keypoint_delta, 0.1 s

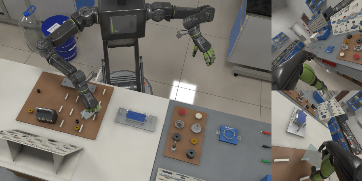R -228 1415 812, -12 98 -13, 70 -1 -71, 34, tips 16 13 112, 15 80 112, 6 45 63, -10 43 56, -22 42 51. L 399 1240 1054, 16 97 -20, -59 26 77, 96, tips 15 12 123, 21 -106 124, 4 -106 125, -13 -107 122, -28 -104 102. Base. Camera 1510, 1 83 56, 100 -2 0

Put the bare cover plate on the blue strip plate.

R550492496510500497479500509t501519497i503482495m500499501r499500500l500500500 L501500500499500500499501500 B500500500
